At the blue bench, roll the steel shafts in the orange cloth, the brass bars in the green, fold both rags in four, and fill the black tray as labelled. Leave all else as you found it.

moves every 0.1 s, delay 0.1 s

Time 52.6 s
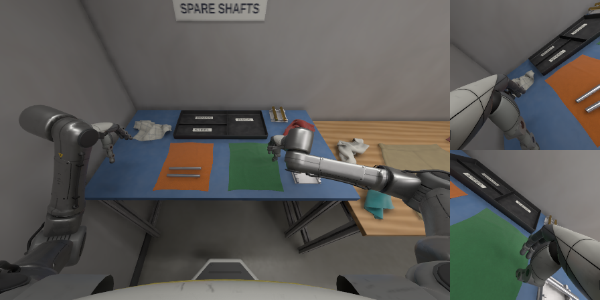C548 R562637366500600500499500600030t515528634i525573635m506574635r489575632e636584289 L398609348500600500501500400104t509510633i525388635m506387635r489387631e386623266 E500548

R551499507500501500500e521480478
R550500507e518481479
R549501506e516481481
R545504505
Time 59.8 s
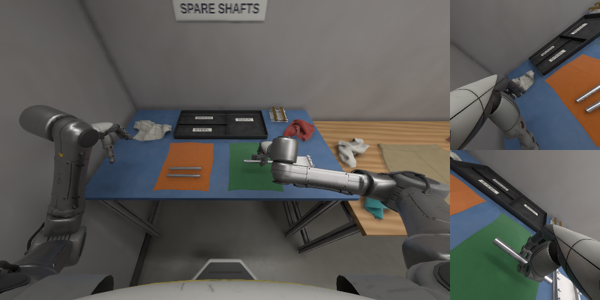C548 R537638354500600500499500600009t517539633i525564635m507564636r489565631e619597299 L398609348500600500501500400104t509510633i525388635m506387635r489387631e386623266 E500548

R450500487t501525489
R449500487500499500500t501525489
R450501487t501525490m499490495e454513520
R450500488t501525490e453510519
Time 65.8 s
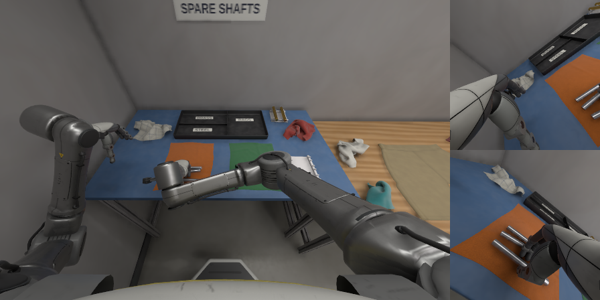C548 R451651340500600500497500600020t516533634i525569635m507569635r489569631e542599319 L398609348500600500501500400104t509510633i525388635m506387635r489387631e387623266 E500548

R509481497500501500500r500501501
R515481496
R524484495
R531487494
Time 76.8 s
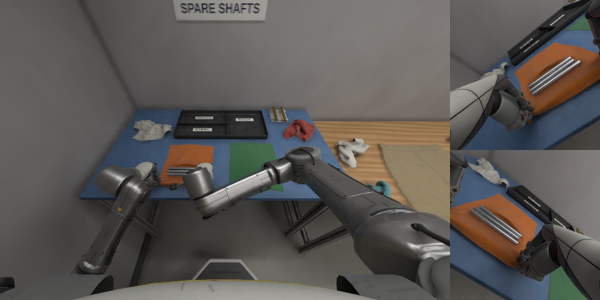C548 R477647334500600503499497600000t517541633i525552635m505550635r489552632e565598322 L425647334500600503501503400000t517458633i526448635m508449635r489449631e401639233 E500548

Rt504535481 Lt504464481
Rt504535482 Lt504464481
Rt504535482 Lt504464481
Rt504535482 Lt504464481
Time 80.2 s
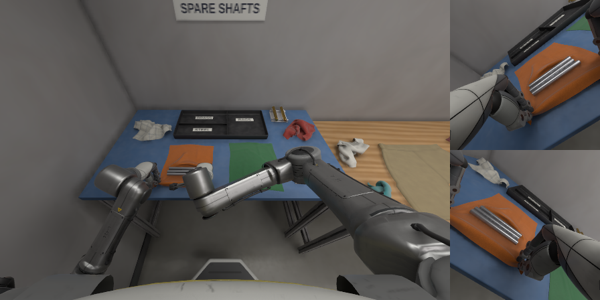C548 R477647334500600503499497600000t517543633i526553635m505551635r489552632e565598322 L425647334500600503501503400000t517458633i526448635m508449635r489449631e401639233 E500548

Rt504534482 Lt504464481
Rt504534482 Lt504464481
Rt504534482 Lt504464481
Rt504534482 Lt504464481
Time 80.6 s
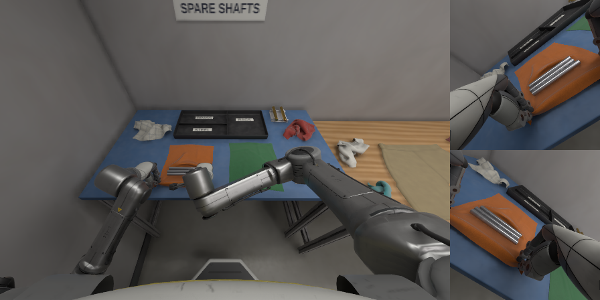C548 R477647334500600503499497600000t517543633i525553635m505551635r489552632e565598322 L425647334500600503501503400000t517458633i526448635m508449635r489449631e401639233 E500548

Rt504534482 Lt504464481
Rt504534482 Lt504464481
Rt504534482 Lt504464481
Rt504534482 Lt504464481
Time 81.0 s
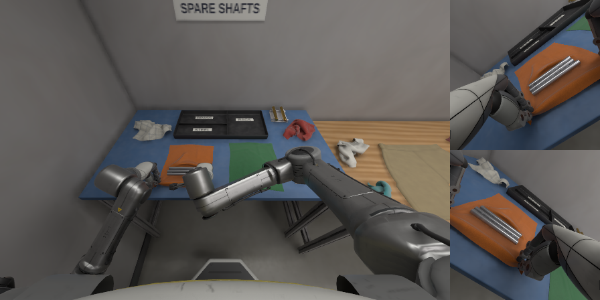C548 R477647334500600503499497600000t517543633i525553635m505551635r489552632e565598322 L425647334500600503501503400000t517458633i526448635m508449635r489449631e401639233 E500548

Rt504534482 Lt504464481
Rt504534482 Lt504464481
Rt504534482 Lt504464481
R501498500t504534482 L501498500t504464481
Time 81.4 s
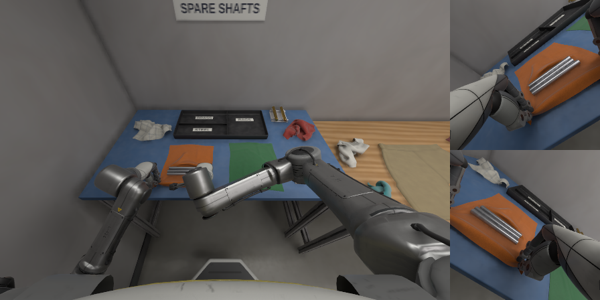C548 R477647334500600503499497600000t517543633i525553635m505551635r489552632e565598322 L425647334500600503501503400000t517458633i526448635m508449635r489449631e401639233 E500548

R501496501499500501500t504534482 L501496501t504464481
R501494503t504534482 L501494503499500500500t504464481
R501493505498500500500t504534482 L501492505498500500500t504464481
R501491508497500500500t504534482 L501491508497500500500t504464481
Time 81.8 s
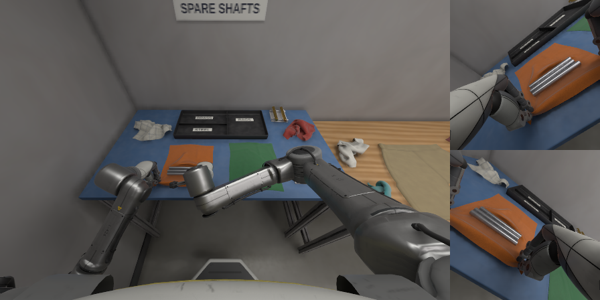C548 R477646335500600502499498600000t517543633i525553635m505551635r489552632e565597323 L425646335500600502501502400000t517458633i526448635m508449635r489449631e400638237 E500548

R501490509497500500500t504534482 L501490509496500501500t504464481
R502490510497500500500t504534482 L501491510496500501500t504464481
R502492511496500500500t504534482 L501492511496500500500t504464481
R502494512495500500500t504534482 L501493512496500500500t504464481
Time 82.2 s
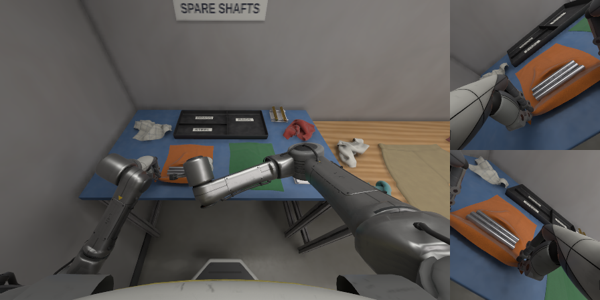C548 R477643339500600497499503600000t517543633i525553635m505551635r489552632e566594324 L425643339500600497501497400000t517458633i526448635m508449635r489449631e399637246 E500548

R501495512495500501500t504534482 L501494513495500500500t504464481
R501495513496500501500t504534482e502491504 L501496513495500500500t504464481
R501497513496500500500t504534482 L501496513495500500500t504464481
R501498513495500500500t504534482 L501498513495500501500t504464481
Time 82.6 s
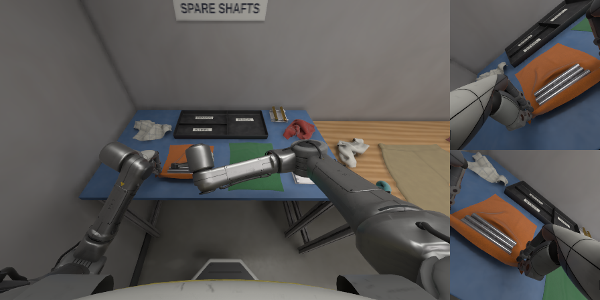C548 R477641343500600490499510600000t517543633i525553635m505551635r489552632e567592325 L425642344500600490501490400000t517458633i526448635m508449635r489449631e399635254 E500548

R501500513495500500500t504534482 L501499513495500500500t504464481
R502502513495500500500t504534482 L501501513496500500500t504464481
R502503513495500501500t504534482 L501502512496500500500t504465481
R501504512496500501500t504534482 L501504512496500501500t504465481
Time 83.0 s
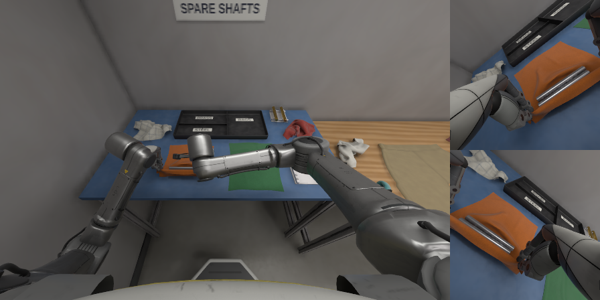C548 R477642349501599483499517599000t517543633i525553635m505551635r489552632e567590326 L424642349500599483501483401000t517458633i526448635m508449635r489449631e400633262 E500548

R501504512496500500500t504534482 L501504512495500500500t504465481
R501505511496500500500t504534482 L501505511495500500500t504465481
R501507511496500500500t504534482 L501506511496500500500t504465481
R501508510496500501500t504534482 L501508510497500501500t504465481
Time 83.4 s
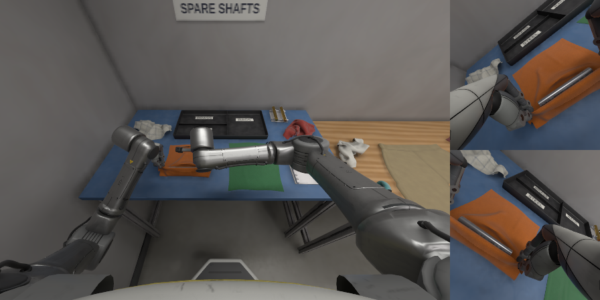C548 R477644354500597476499524597000t517543633i525553635m505551635r489552632e566590326 L424644355500597475501475403000t517458633i526448635m508449635r489449631e401631270 E500548

R501507509496501501500t504534482 L501507509497500500500t504465481
R501507507497500500500t504534482 L501507507497500500500t504465481
R501506506498500500500t504534482 L501506506498500500500t504465481
R502504504499500500500t504534482e498497502 L501504505499500500500t504465481
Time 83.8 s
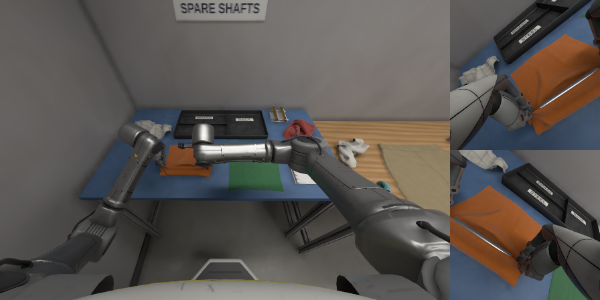C548 R477648358500595470499530595000t517543633i525553635m505551635r489552632e564590326 L424648358500596470501470404000t517458633i526448635m508449635r489449631e402629273 E500548

R502502502t504534482 L501501503499500500500t504465482
R502500501500500500500t504534482 L501500500t504465482
Rt504534482 Lt504465481
Rt504534482 Lt504465481
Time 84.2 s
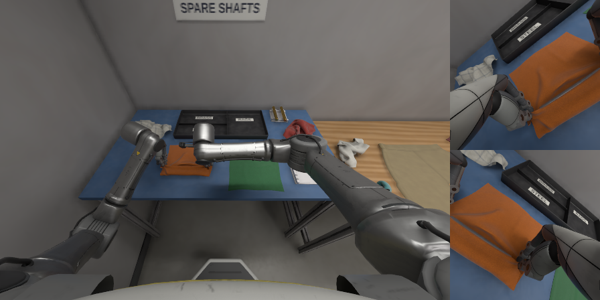C548 R477649359500595469499531595000t517543633i525553635m505551635r489552632e565589326 L424649359500595469501469405000t517458633i526448635m508448635r489449631e402629274 E500548

Rt504534482 Lt504465481
Rt504534482 Lt504465481
Rt504534482 Lt504465481
Rt504534482 L501498499t504465481
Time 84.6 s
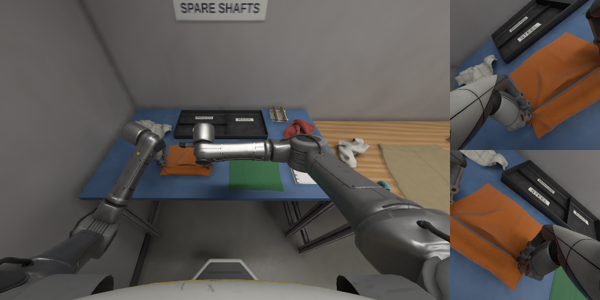C548 R477649359500595469499531595000t517543633i525553635m505551635r489552632e565589326 L424649359500595469501469405000t517458633i526448635m508448635r489449631e402629274 E500548

Rt504534482 L502498498t504465481
Rt504534482 Lt504465481
Rt504534482 Lt504465481
Rt504534482 Lt504465481
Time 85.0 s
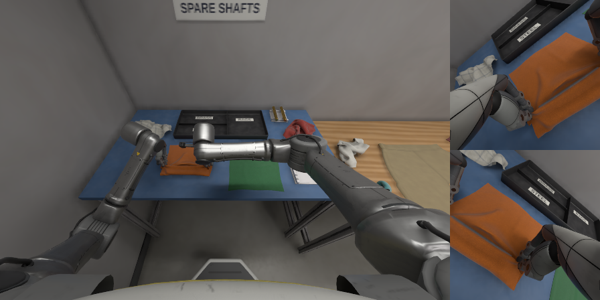C548 R477649359500595469499531595000t517543633i525553635m505551635r489552632e565589326 L425649359500595469501469405000t517458633i526448635m508448635r489449631e402629274 E500548

Rt504534482 Lt504465481
Rt504534482 Lt504465481
R501499500t504534482 L501499500501500500500t504465481
R501500501502500500500t504534482 L501499502502500500500t504465481
R500501503503500500500t504534482 L501500503503500500500t504465481
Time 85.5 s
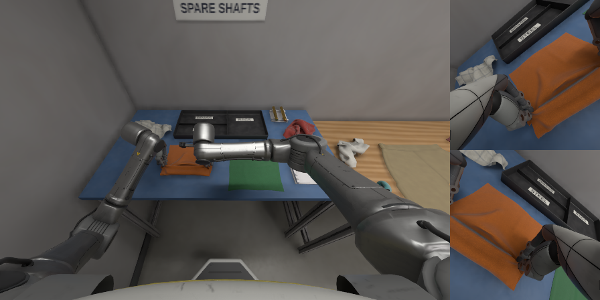C548 R477649360500595470499530595000t517543633i525553635m505551635r489552632e565589326 L425649360501596470501470404000t517458633i526448635m508448635r489449631e402629274 E500548

R501501504504500500500t504534482 L501501504504500501500t504465481
R501501505504500500500t504534482 L500502504505500501500t504465481
R501502505505500500500t504534482 L501501505505500500500t504465481
R501502504504500500500t504534482 L501501504504500500500t504465481
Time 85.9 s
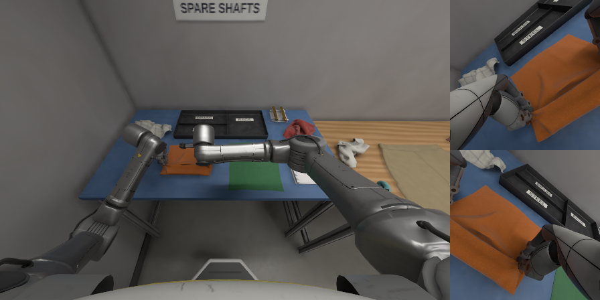C548 R477650362500597476499524597000t517543633i525553635m505551635r489552632e564590326 L424650362500597476501476403000t517458633i526448635m508448635r489449631e402630273 E500548

R501501503504500500500t504534482 L501500503503500500500t504465481
R502500502t504534482 L501500502503500500500t504465481
Rt504534482 Lt504465481
Rt504534482 Lt504465481
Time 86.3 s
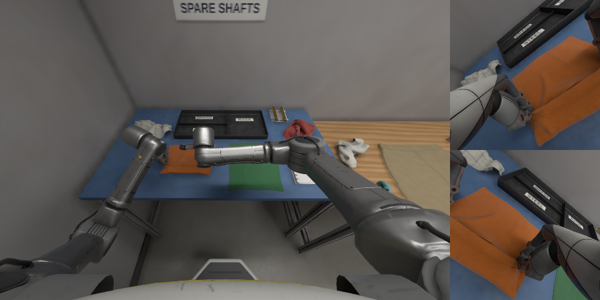C548 R477650363501598479499521598000t517543633i525553635m505551635r489552632e564590326 L424650364500598479501479402000t517458633i526448635m508448635r489449631e402630272 E500548

Rt504534482 Lt504465481
Rt504534482 Lt504465481
Rt504534482 Lt504465481
Rt504533483 Lt504465482
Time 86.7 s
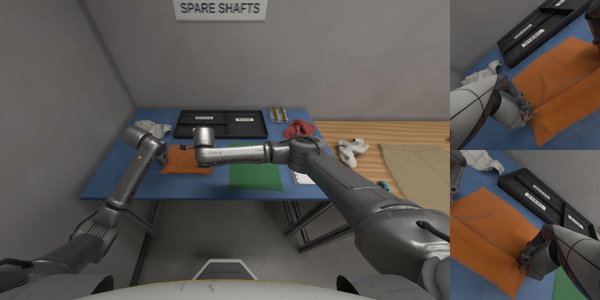C548 R477651363500598479499521598000t517543633i525553635m505551635r489552632e564590326 L424650364500598480501480402000t517458633i526448635m508448635r489449631e402630272 E500548

Rt503529486i494481490m501492495r500502500 Lt503470486i494518491m498509495r500497500
R501499499501500500500t500512495i498497497m501505498r500508500 Lt501487495i498503498m499496498r500492500
R501499500502500500500t498493500i500513501m500516500r500521502 L501499500501500500500t498506500i500486501m499485500r500479502
R501499500503500500500t498486502i500517501m500520501r500515500 L501499501503500500500t498513501i500486499m499485500r500485500
R501499501504500500500t497483503i499517500m499517501r500508499 L501499501504500500500t497516502i499481499m499483500
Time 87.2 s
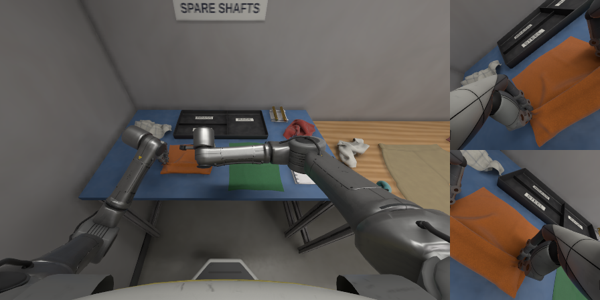C548 R477651364501598480499520598003t517542632i525560636m506561635r489566633e564590326 L424650364500598480501480402002t517459632i525441636m507439635r489435633e402631271 E500548

R501499501504500500500t498490501i499509499m500507500r500504499 L501498501504500500500t498509501i499489500m499492500r500496499
R501498501504500501500t500498500i499502499 L501498501504500500500i500495501
R501498501504500501500i500499500 L501499501505500500500
R501499501505500500500m500499500 L501499501505500500500i500502500
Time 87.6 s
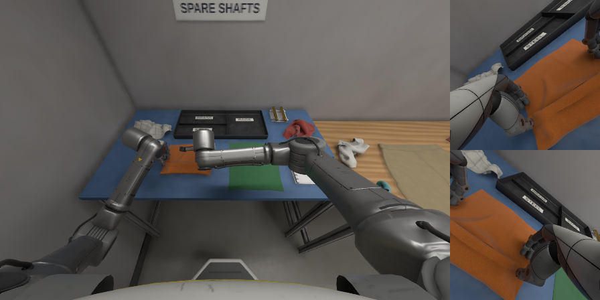C548 R477650365500599486499514599027t515529634i524572635m506573635r489572632e565591326 L424650365500599486501486401027t515471634i525427635m506428635r489428632e402632269 E500548

R500499501505500500500 L501499501505500500500t500499500
R500499501504500500500 L501499501504500500500
R501499501504500500500 L501499501504500500500
R501499501503500500500
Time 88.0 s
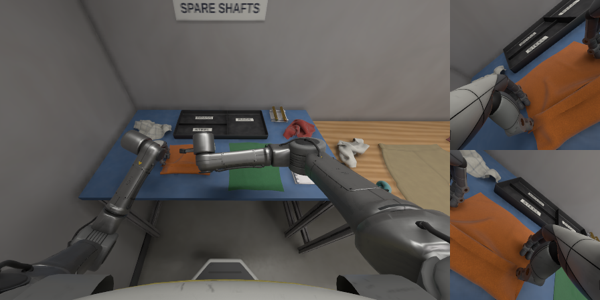C548 R477650366500600492499508600026t515530634i525572635m506572635r489572632e565591325 L424650366500600492501492400026t515470634i525428635m506428635r489428632e403633267 E500548

R502499500502500500500 L501498500502500500500
hold
hold
hold
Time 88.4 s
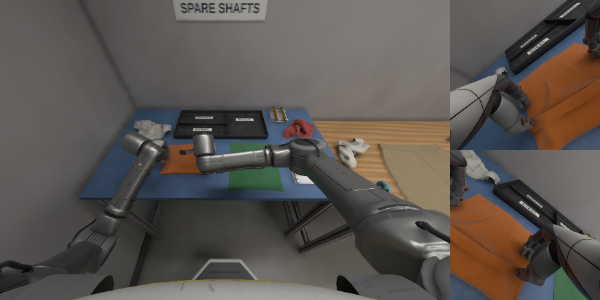C548 R477650367500600495499505600026t515530634i525572635m506572635r489572632e565592325 L424650367500600495501495400026t515470634i525429635m506428635r489428632e403633266 E500548

R500497499 L501497499
R501494500 L501493500
R501488500 L501488500
R503484501 L502484499
R507482502e506488505 L505481495501500500500
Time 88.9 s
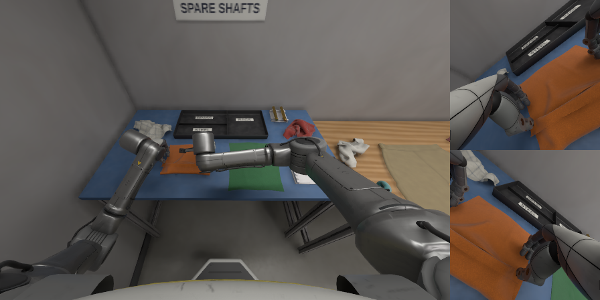C548 R478646367500600495499505600026t515530634i525572635m506572635r489572632e566590326 L425646367500600495501495400026t515470634i525429635m506428635r489428632e402632268 E500548

R512483502501500500500 L509480490503500500500
R520486503 L514482483505500500500
R527490503501500500500 L518485476505500500500
R533493504502500500500 L521487471506500501500
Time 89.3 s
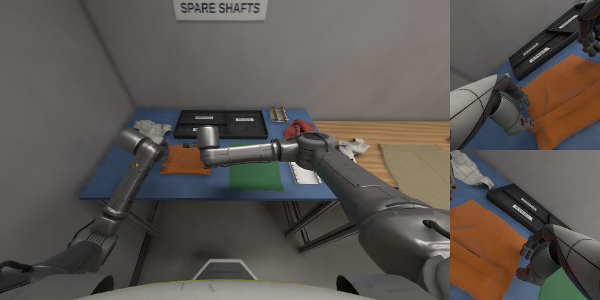C548 R485641369500600496499504600026t515530634i525572635m506572635r489572632e573587327 L430639361500600501501501400026t515470634i525429635m506428635r489428632e403634265 E500548

R535495504e531495496 L524488469507500500500
R535496504502500500500e531494495 L525489468507500500500
R534496504e530494494 L524490469507501500500
R531497504501500500500e527496493 L520491472506501500500
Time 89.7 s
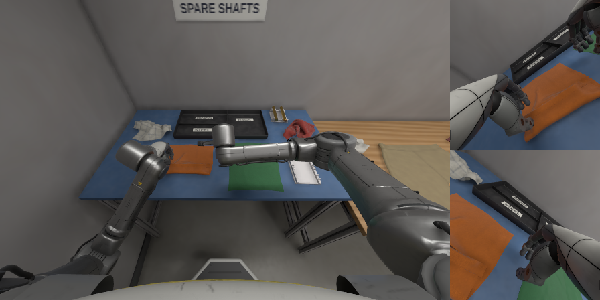C548 R498640371500600499499501600026t515530634i525572635m506572635r489572632e586585325 L439635350500599512501512401026t515470634i525429635m506428635r489428632e407639255 E500548

R526498503501500500500e522496494 L517493476505500500500
R518498502 L512495483503500500500
R512498501 L508497490502500500500
R505499500 L504498495
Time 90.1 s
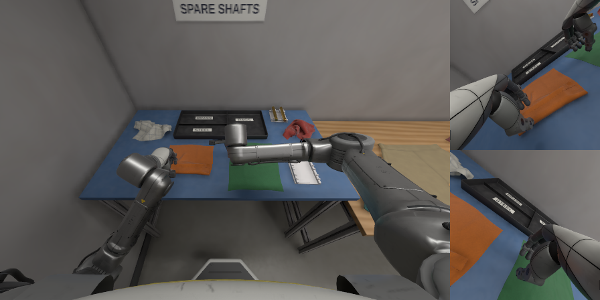C548 R506639373500600500499500600026t515530634i525572635m506572635r489572632e593584323 L444633343500598518501518402026t515470634i525429635m506428635r489428632e409641249 E500548

hold
hold
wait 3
R500498499
hold
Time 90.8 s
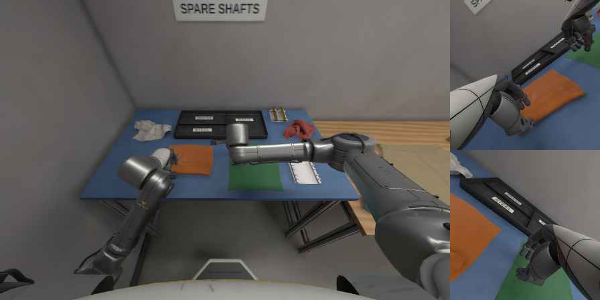C548 R507639373500600500499500600026t515530634i525572635m506572635r489572632e593584323 L444632342500598517501517402026t515470634i525429635m506428635r489428632e410641249 E500548

hold
hold
Lt500498500i501495501
Lt502485500i502477501m501485504r500494501
Lt508457491i503449493m500457504r498471502
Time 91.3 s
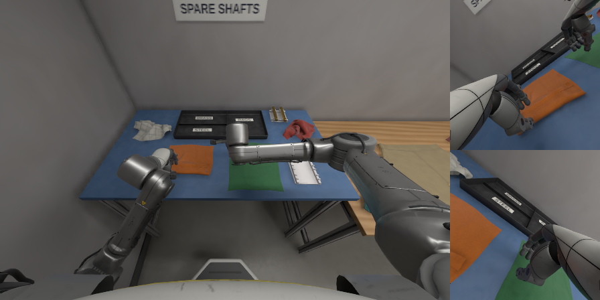C548 R507639373500600500499500600026t515530634i525572635m506572635r489572632e593584323 L444633342500598517501517402028t516466634i526421637m506424636r489427632e410641249 E500548

Lt513437475i503431475m499426488r495440492
Lt512442468i501448474m498433478r493430476
Lt508466476m498454473r495453477
Lt503487489i500491492
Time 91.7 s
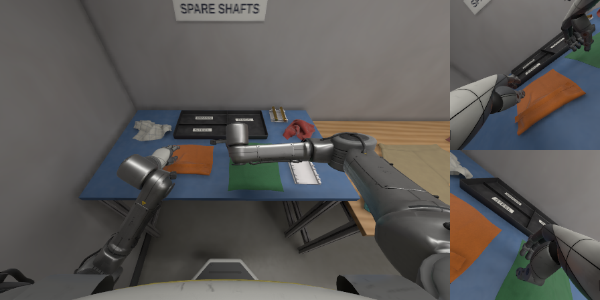C548 R507639373500600500499500600026t515530634i525572635m506572635r489572632e593584323 L444633342500598517501517402036t528404610i528354613m505349623r483358619e410641249 E500548

Lt501495495i501493493m500491491r499491491
Lr499494494
L501501497m500498498
L502504495
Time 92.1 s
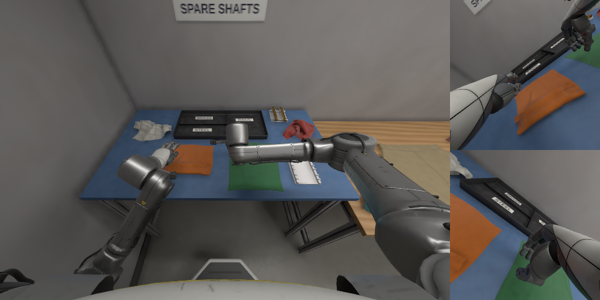C548 R507639373500600500499500600026t515530634i525572635m506572635r489572632e593584323 L444633342500598517501517402039t530395601i529345605m505335610r481344605e410641249 E500548

L505509491
L508514486499500500500
L510521480
L512525476499500500500
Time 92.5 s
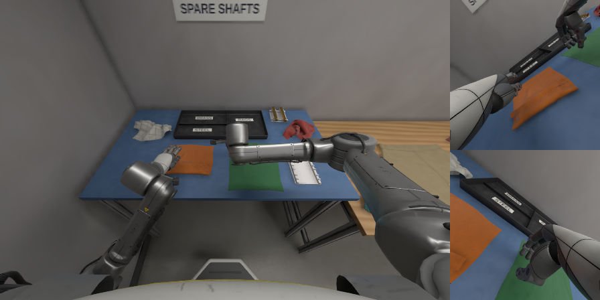C548 R507639373500600500499500600026t515530634i525572635m506572635r489572632e593584323 L447639337500599516501516401039t530395601i529345605m505334610r481343605e412643241 E500548

L513528474499500500500
L513527475499500500500
L511525479499500500500
L508521484
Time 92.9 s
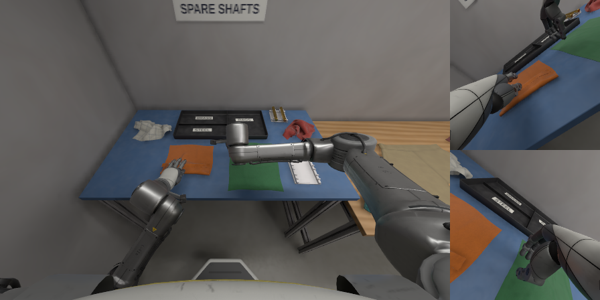C548 R507639373500600500499500600026t515530634i525572635m506572635r489572632e593584323 L452650328499599515501515401039t530395601i529345605m505334610r481343605e415644227 E500548

L505518490499500500500
L502515495
L501512497
L501509498
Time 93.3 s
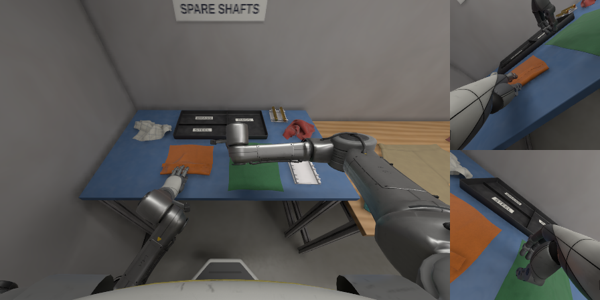C548 R506639373500600500499500600026t515530634i525572635m506572635r489572632e593584323 L454656325499599514501514401039t530395601i529345605m505334610r481343605e416644222 E500548

L500506499e496499500
L500504499e496500502
L500502499e497500502
Le500500501
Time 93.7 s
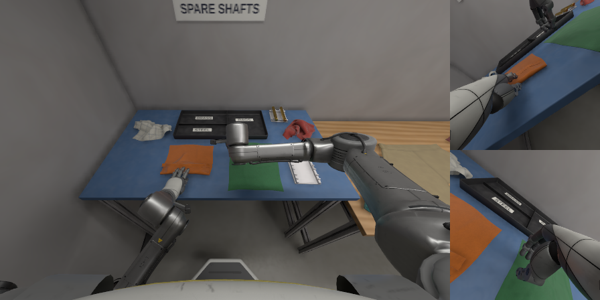C548 R506639373500600500499500600026t515530634i525572635m506572635r489572632e593583323 L454658325500599514501514401039t530395601i529345605m505334610r481343605e415643221 E500548

hold
hold
L500499500
L500499501
L500499503
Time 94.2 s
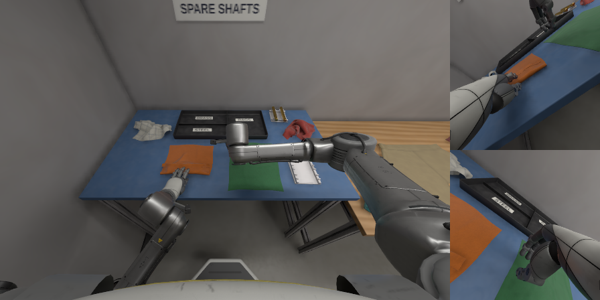C548 R506639373500600500499500600026t515530634i525572635m506572635r489572632e593583323 L454659325500599514501514401039t530395601i529345605m505334610r481343605e415644221 E500548

L500499505
L500499506
L501499507
L501499508
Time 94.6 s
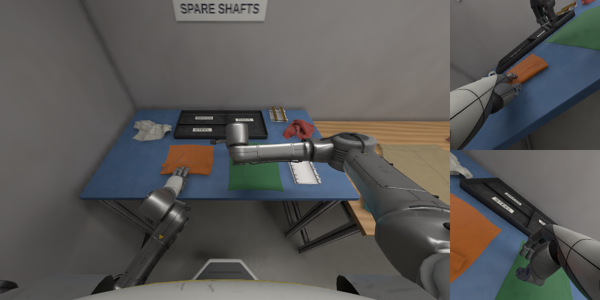C548 R506639373500600500499500600026t515530634i525572635m506572635r489572632e593583323 L453659328499599514501514401039t530395601i529345605m505334610r481343605e416644223 E500548

L500499508
L500499508
L500499508
L500499508
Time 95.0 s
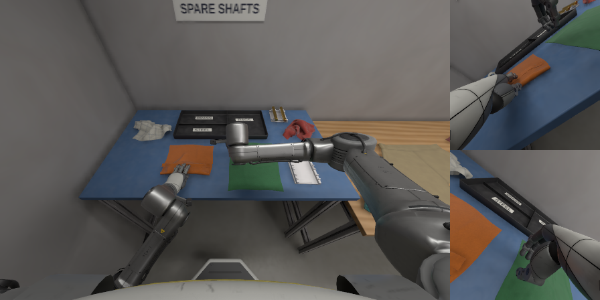C548 R506639373500600500499500600026t515530634i525572635m506572635r489572632e593583323 L454659332499599514501514401039t530395601i529345605m505334610r481343605e416644227 E500548

L501499508
L501499508
L501499508
L500499507
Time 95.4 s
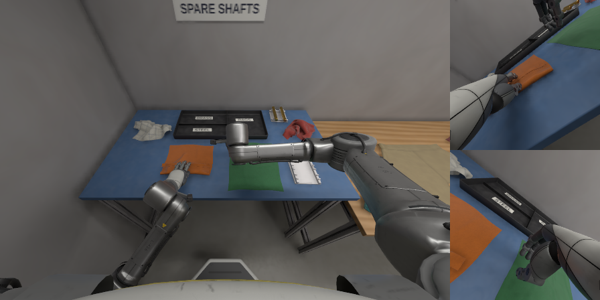C548 R506639373500600500499500600026t515530634i525572635m506572635r489572632e593583323 L454659336499599514501514401039t530395601i529345605m505334610r481343605e416644231 E500548

L500499505
L500499503
L500499502
hold
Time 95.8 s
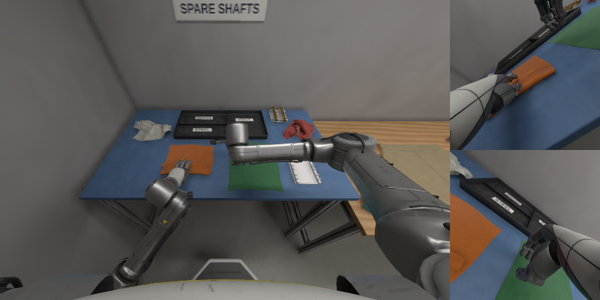C548 R506639373500600500499500600026t515530634i525572635m506572635r489572632e593583323 L454659337499599514501514401039t530395601i529345605m505334610r481343605e416645233 E500548

hold
hold
L500499497
L500497494499500500500
L500496489498500500500
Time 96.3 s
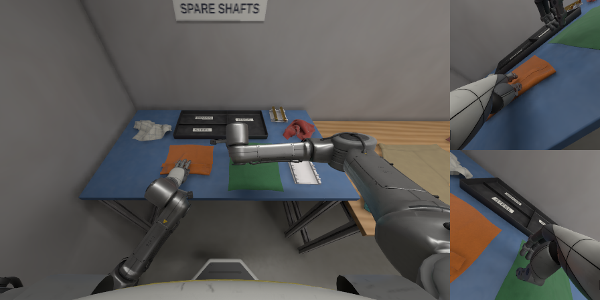C548 R506639373500600500499500600026t515530634i525572635m506572635r489572632e593583323 L453658337500599514501514401039t530395601i529345605m505334610r481343605e416645232 E500548

L501494485497500500500
L501493481497500500500
L500493478497500500500
L500496478497501500500
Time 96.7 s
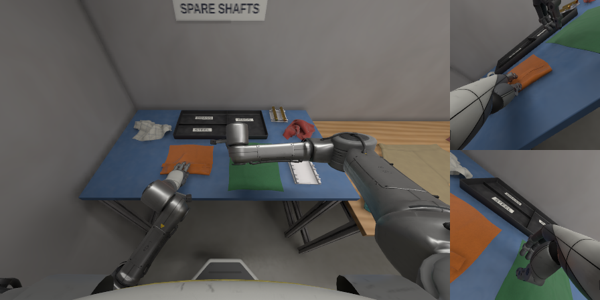C548 R506639373500600500499500600026t515530634i525572635m506572635r489572632e593583323 L454656330500599510501510401039t530395601i529345605m505334610r481343605e416644229 E500548

L500499481
L500502486498500500500
L500504490
L500505495
